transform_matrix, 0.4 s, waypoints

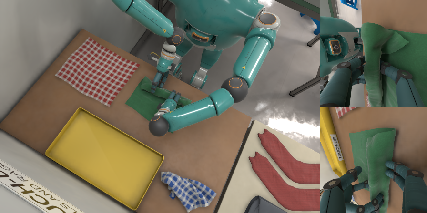R 481 -47 840, 62 5 -78, -79 2 -62, 54, tips 0 -36 146, 12 35 146, -12 35 147. L 482 45 829, -78 -5 -62, 62 0 -78, 9, tips 0 13 145, 12 -12 147, -12 -13 146. Base. Camera 824 98 1669, -31 -10 -95, -49 87 7
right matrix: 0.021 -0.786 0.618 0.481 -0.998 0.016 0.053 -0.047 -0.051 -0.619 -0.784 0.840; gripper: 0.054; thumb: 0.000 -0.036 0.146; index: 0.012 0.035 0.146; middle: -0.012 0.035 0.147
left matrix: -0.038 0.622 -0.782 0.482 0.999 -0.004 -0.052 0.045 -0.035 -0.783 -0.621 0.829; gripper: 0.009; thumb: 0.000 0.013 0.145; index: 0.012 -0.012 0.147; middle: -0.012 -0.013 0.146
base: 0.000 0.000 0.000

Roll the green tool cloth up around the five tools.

right matrix: 0.015 -0.857 0.515 0.483 -0.998 0.014 0.054 -0.047 -0.053 -0.515 -0.855 0.835; gripper: 0.049; thumb: 0.000 -0.034 0.145; index: 0.012 0.033 0.147; middle: -0.012 0.032 0.147
left matrix: -0.038 0.622 -0.782 0.482 0.999 -0.004 -0.052 0.045 -0.036 -0.783 -0.621 0.829; gripper: 0.000; thumb: 0.000 0.009 0.143; index: 0.012 -0.009 0.145; middle: -0.012 -0.009 0.145
